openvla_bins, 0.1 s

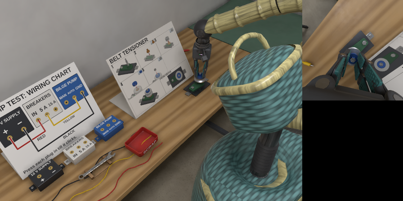R 239 -142 1494, 5 73 69, -97 -14 22, 23. Base. Camera 1874, -6 -73 -69

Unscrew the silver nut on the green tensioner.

128 128 128 130 159 157 52 128 128 128
